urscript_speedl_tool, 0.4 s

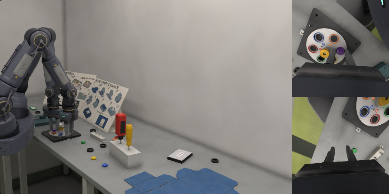R -387 575 1488, -1 100 0, 25 1 97, 36. L -519 615 1659, 0 100 0, -95 0 31, 31. Base. Camera 651, 1 24 97, 100 -4 0

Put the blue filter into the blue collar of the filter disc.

speedl(in_tool([-0.041, -0.023, 0.001, 0.00, 0.00, -0.04]), a=5) # right
rq_move(160) # right
speedl(in_tool([0.000, -0.001, -0.041, 0.00, 0.00, 0.00]), a=5) # left
rq_move(165) # left
set_base([0.000, 0.000, 0.000])
